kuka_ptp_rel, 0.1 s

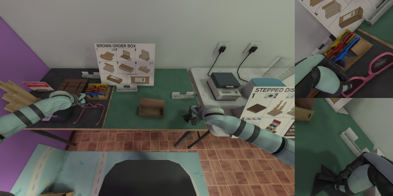R joints 23 63 -43 116 41 -64 73, 445 -273 750, 0 0 -100, 99 11 0, 0, tips 12 29 105, 18 40 105, 3 40 105. L joints 30 72 -41 98 56 -52 62, 516 394 777, 0 0 -100, -100 -7 0, 0, tips 12 -34 104, 16 -44 106, 4 -45 105. Torso joints 219. Base. Head 0 45. Camera 151 -1 1339, 59 0 -81, 0 -100 0

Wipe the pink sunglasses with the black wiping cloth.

R: PTP_REL {A1 1.53, A2 1.03, A3 0.74, A4 2.89, A5 3.27, A6 -3.50, A7 1.36}
R: SET_middle({middle_x 0.6, middle_y -1.4, middle_z 0.1})
L: PTP_REL {A1 0.45, A2 1.66, A3 0.52, A4 1.55, A5 1.87, A6 -1.08, A7 0.33}
L: GRIP(0.6)
